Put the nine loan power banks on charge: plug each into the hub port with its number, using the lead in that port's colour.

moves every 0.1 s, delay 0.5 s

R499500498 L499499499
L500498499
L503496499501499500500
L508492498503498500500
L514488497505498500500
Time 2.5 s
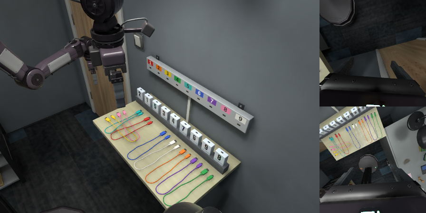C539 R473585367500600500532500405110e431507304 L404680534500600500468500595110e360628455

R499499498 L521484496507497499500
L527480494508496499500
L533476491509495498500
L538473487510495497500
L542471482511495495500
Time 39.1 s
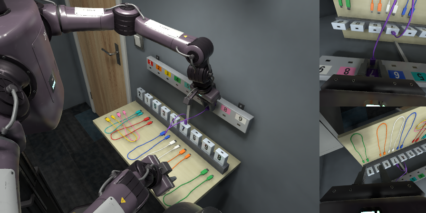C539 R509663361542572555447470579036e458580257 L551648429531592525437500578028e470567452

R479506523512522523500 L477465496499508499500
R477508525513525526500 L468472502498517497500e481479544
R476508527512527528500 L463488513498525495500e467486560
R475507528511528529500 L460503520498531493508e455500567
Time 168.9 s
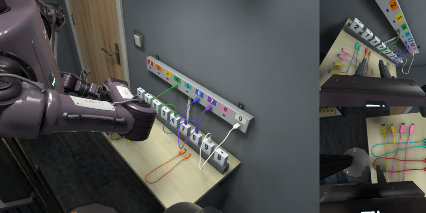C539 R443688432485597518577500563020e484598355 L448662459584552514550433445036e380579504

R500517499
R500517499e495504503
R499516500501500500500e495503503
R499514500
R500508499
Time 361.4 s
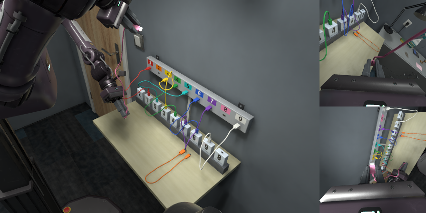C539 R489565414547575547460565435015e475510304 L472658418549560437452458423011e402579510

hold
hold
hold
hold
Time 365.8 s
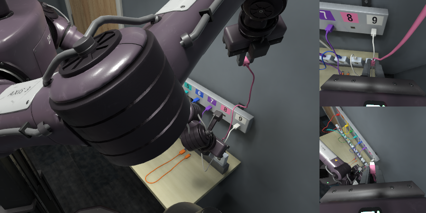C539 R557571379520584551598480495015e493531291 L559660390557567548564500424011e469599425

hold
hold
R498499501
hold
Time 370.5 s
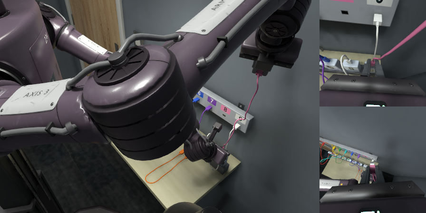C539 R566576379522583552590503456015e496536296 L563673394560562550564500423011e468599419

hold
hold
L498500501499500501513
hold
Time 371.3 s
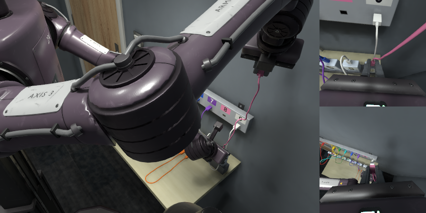C539 R567576379522583552590503456015e496536295 L563673394559564549563500423011e469600420

L497499501
L493493498
L488485493
L482476488499500501500
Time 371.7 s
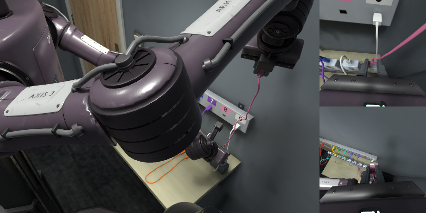C539 R567576379522583551590503456015e496536295 L563673394559564549563500423024e468600420

L477469485498500502500
L472462482497500503500
R496500501499500501500 L467461484497501504500
R492507503496502504500 L459468496497502504500
R487516508491503507500e502489524 L452479512497503503512
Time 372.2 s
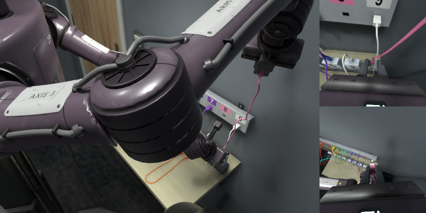C539 R567576379522583552590503456015e496536295 L560669392559565548563500423024e468601425

R479527514485505511500e501480541 L449491526498504501500
R473535518480508514500e499479557 L449500534499504500500
R470543521478511514500e498487569 L449505537500504499500
R473548523478512512500e497502575 L449506536500504499500
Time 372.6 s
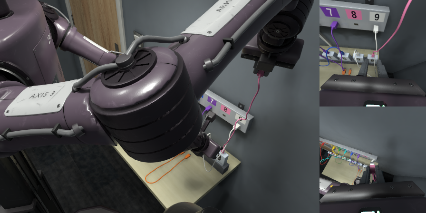C539 R566577379521584550590504456015e496535297 L547653384557570544562500421024e462608431

R481551526485512506500e500519563 L449506535498503499500
R490551530493512500500e503529544 L450507535497501498500
R499552532501511495500e506532525 L451508535495497498500
R505551534506510491500 L452509536492492497500
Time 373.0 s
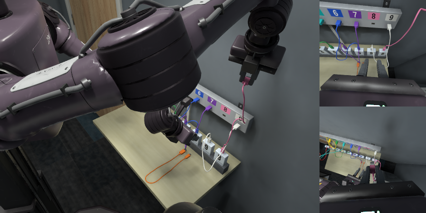C539 R557590385509596527584508446015e496527318 L526650395558571539557498418036e445620448

R506551530507508490500 L453511538489487496500
R506551524507506492500 L456512539487483496500
R504549514505504495500 L461512536487482496500
R503544506 L468510531489483496500
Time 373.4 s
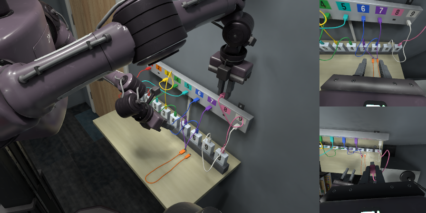C539 R551613398505600507572502430015e496537338 L504653412562571534554493416036e427618469

R505533503 L476508522492487497500
R507520503 L483506514494491499500
R505508502 L490503507497495500500
L495501502
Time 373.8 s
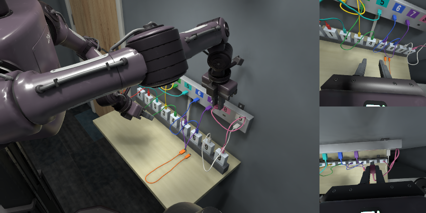C539 R554636410518597514563500423015e499551341 L485657428560573534568475431036e417602488

hold
L499500499
hold
hold
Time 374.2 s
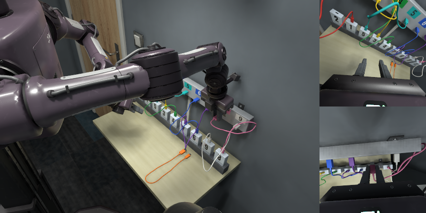C539 R556649413519597515563500422015e497559346 L476660437557574535578465447036e416593493

hold
hold
R498499497 L499499498
R498499495 L500499497
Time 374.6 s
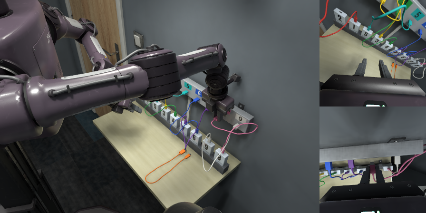C539 R557649413519597516563500422015e497559346 L476660438556575535578465448036e416593493

L500500496
R498499497
hold
hold
R502499500501500498500
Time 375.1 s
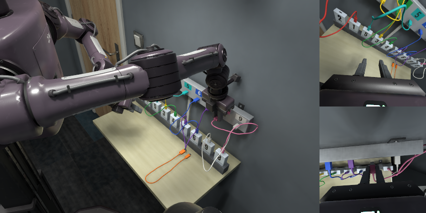C539 R557649413519597515563500422015e497559346 L476660438556575535578466448036e416594493

R505499502503500496500 L499499499
R504499501503500497500
R502499500
hold
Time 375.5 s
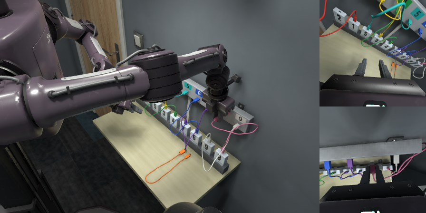C539 R557649412519597516563500422015e497559345 L476660437556575535578466448036e416594492

hold
hold
R501499499500500499500
R503499500
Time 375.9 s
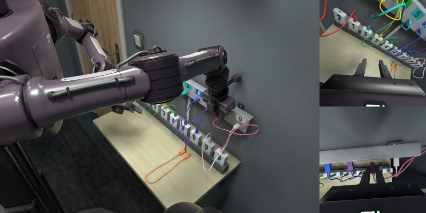C539 R559649413522596518563500422015e498559344 L476660437556575535578466448036e416594493

R503499501
R502499501
R502498501
R503499502
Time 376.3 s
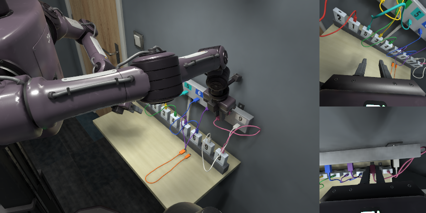C539 R559649414523596518563500422015e498560345 L476660437556575535578466448036e416594493

R505499503
R505499504
R505498503
hold
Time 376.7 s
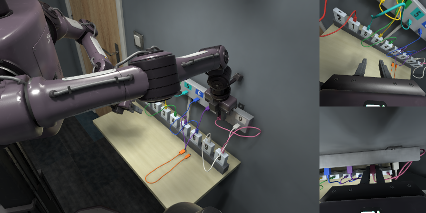C539 R561649415523596518563500422015e496561348 L476660437556575535578466448036e416594493

hold
R504499502
R506499504
R507499505
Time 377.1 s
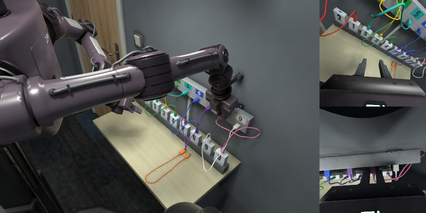C539 R562649415522596517563500422015e494563353 L476660437557575535578466448036e416594493

R508499506
R506499503
R504499502
R501499500
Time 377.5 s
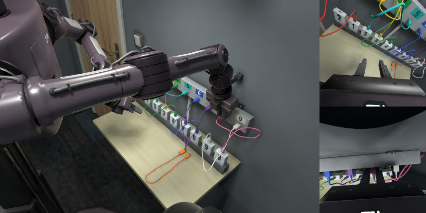C539 R562649415522596517563500422015e493564354 L476660437557574535578466448036e416594493

R499499499
hold
hold
hold
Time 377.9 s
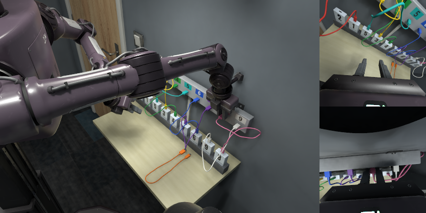C539 R562649415522596517563500422015e493564354 L475660437557575535578466448036e416594493

R499498499501500499513
hold
hold
hold
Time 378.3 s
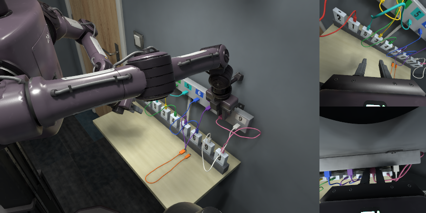C539 R562649415523596518563500422015e495562351 L476660437556575535578466448036e416594493

hold
R498499498
R497494497 L500500495498498498487
R495486495 L502501490494494497500
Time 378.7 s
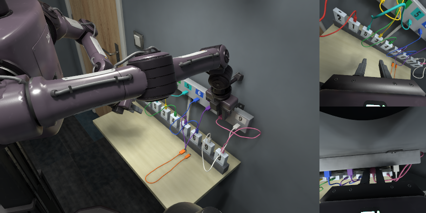C539 R562649416523596518563499422017e496562350 L476660437556575535578466448036e416594493

R492474492 L506503484489487495500
R488464489e506474482 L508505477483481493500
R482464482501500500500e509474468 L510506472479477492500
R474472474504501500500e512485449 L511506469477474491500
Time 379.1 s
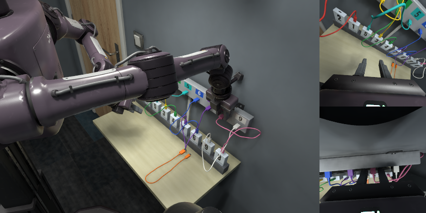C539 R562648416523595518563500422028e496561349 L476660437557575535578465448036e417594492

R468483466507501500500e512499435 L512507466476472491500
R465498459509502500500e506514425 L513507464475470491500
R463511455511503501508 L514508464475469491500
R461516454512502501500 L513508464475468492500
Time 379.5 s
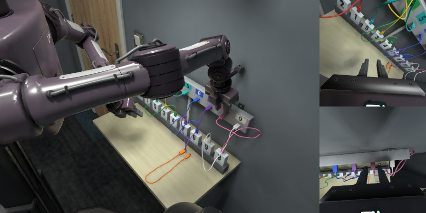C539 R559638414524595518563499422028e498554342 L479662431556576533583453470023e417599490

R460516455512502501500 L513508465475468493500
R461515453510502501500e472515432 L513508466475467493500
R463512452508500502500e466509438 L514509468476467493500
R466507449504498503500 L517510474477466494500
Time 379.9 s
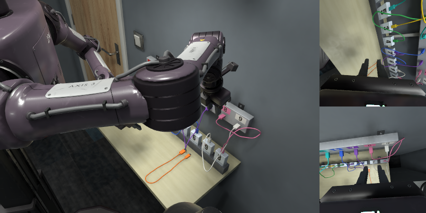C539 R547631400525593527561506421028e503551313 L484665417553580528576441525023e420609481

R472503448500497504500 L522513483479465494500
R479498452496495505500 L527517496482465494500
R485496460495495505500 L533520509485466494500
R490495472495496504500 L536522522488467495500
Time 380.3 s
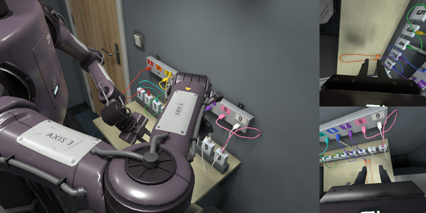C539 R531637380526587541558520421036e494560281 L491669401550584522543454577023e425618470

R494497483496497503500 L536522530492471495500
R497498493 L532520530495475495500
L527515526496480495500
L519511519497486496500
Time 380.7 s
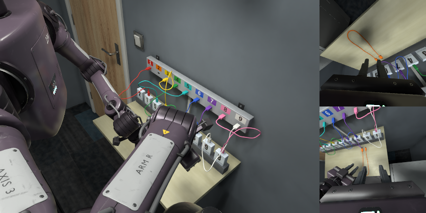C539 R518639355518588543561524425036e475560258 L503676394546586522485483597023e429624457

L511507512499491498500
L505502506500496499500
hold
hold
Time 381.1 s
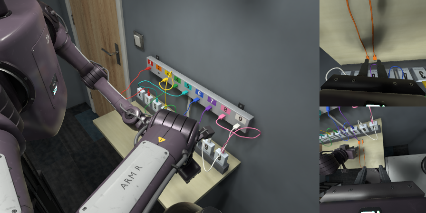C539 R516638349513591540563524426036e473560256 L518686405540586531445497583023e432626450

hold
hold
hold
R499499502 L499499502
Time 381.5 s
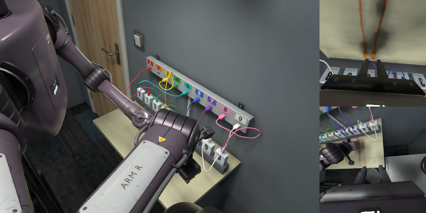C539 R516638348513591540563524426036e473560256 L523689409539586534435500576023e433626449

R499499503 L498499503
hold
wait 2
L500505502499500500505
L502511504499501500500
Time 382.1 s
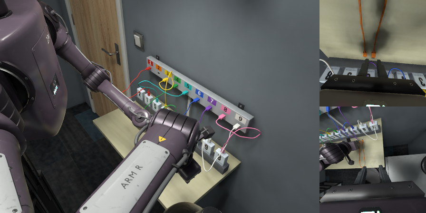C539 R516638349513591540563524426036e473560256 L523688410539586534435500576023e433626449

R499500501 L503516505499502501500
L503518505
L503516505499501500500
L502511503
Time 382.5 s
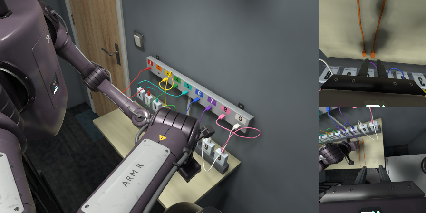C539 R516638349513591540563523426036e473560256 L523688410539586534435500576023e433626449

L500505502
L499501501500500500500
hold
L499499501500500500472
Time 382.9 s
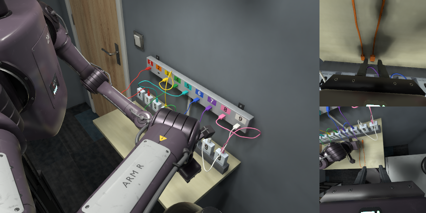C539 R516638349513591540563523426036e474560257 L525695412539587532437500577028e432627447

hold
hold
hold
hold
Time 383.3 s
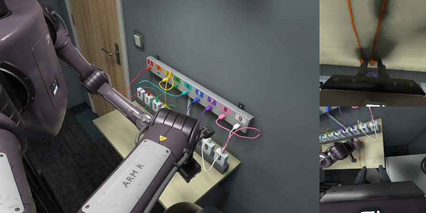C539 R516638349513591540563523426036e474560256 L525698413539587531437500578028e432628446

hold
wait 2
L499490501
L499479501
L499467498498500497500
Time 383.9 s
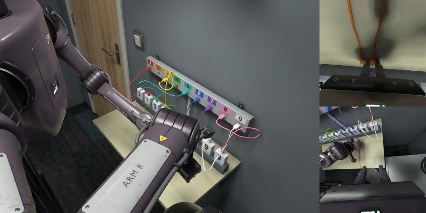C539 R516638349513591540563523426036e474560256 L525698413539587531437500578015e432628446

L499458494496501494500
L500451491495502492500
L500446489494502491500
L500444489493501490500
L499444489493501490500
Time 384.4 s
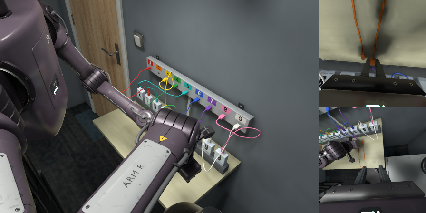C539 R516638349513591540563524426036e474560256 L526690412540586530437502578015e431627448

L498444490494500491500
R498499501500499499496 L497444492495499491500
R495500503502495496500 L494444495495497492500
R492503505504490492500 L492444497496496493500
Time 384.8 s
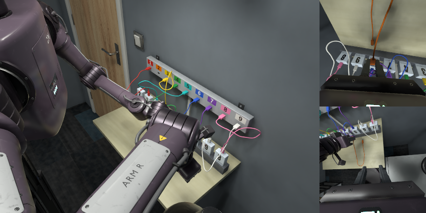C539 R516638349513591540563524426036e473560256 L526667407553582521441518579015e428626455

R487505508505484487500 L490443498497494493500e518487508
R483507511505479482500 L488444500497493494500e521486506
R480508513506476477500 L489448501497493496500e521487501
R478509514506474473500 L491454501498494497500e520489496
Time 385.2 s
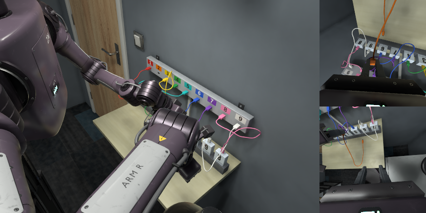C539 R516638350514590542566523428036e472560256 L525642404563576515443532575015e431623460

R477509514505474470500 L494462501
R477509514505475469500 L497471501500498499500
R477509515504477467500 L499476501500499499500
R478509515502479466500 L500479502
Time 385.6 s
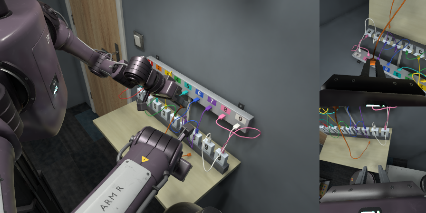C539 R509641354522581554588507453032e464563251 L520618403568571518439541568015e440616463

R480510514499480464500 L503477502499500498500
R484511513496482462500 L505474502499499497500
R489512512493484461500 L505468502497496494500
R494514510489485461500 L504462503495495490500
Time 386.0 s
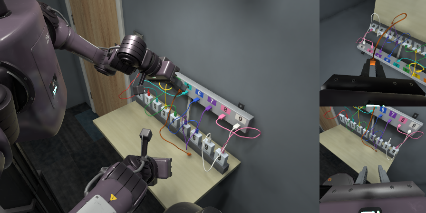C539 R501645359531566568595472484032e457565247 L519606403568570520437542566015e445614460

R499516510484487460500e515530516 L502457504493494486500
R504517510481489460500 L500455505492493483500
R506517509479490461500 L500454505491493483500
R507517508477491462500 L501457504491494484500
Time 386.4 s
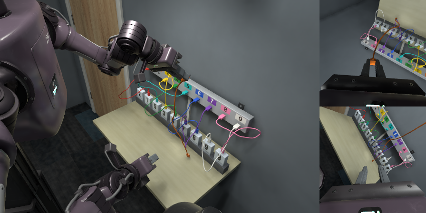C539 R493650365541549577567427510032e459572249 L521595404570568520438545564015e449612457

R508518508475492462500 L502466503493495487500
R509518507474493463500e512528528 L503477502495497491500
R508517507474493464500e507528527 L504488501497499495500
R508517508473494465500e498529523 L503495501
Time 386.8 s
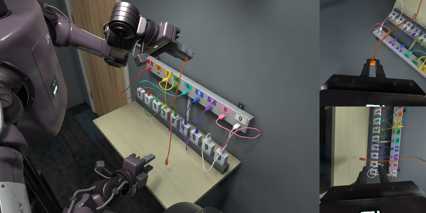C539 R495659369554539575504410543032e467587258 L523574405583552521446567550015e457601461

R506515507475495469500 L501499501
R505512506478496473500
R503509504483498480500e496516514
R502506503488499487500e492512507
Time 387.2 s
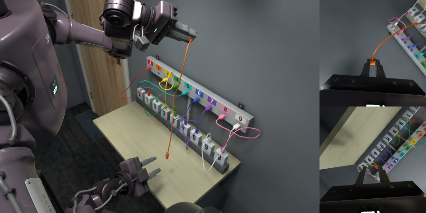C539 R499667372566532568455444570032e471600269 L525563406589541521454578542015e460596463

R501503502493499493500e494506502
R500501501
R499500500
hold
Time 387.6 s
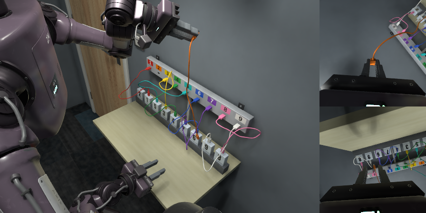C539 R501672374573525563437488577032e470608276 L525563406589541521454578542015e460596463

hold
hold
hold
hold
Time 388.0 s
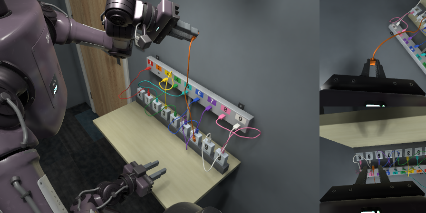C539 R502674375575524562436500577032e467611278 L525563406589541521454578542015e460596463

hold
hold
hold
hold
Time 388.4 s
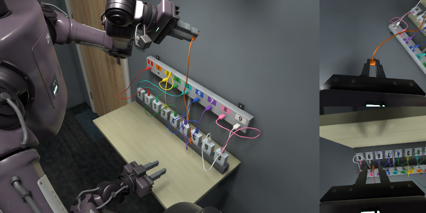C539 R502674375575524562436500577032e467611277 L525563406589541521454578542015e460596463

hold
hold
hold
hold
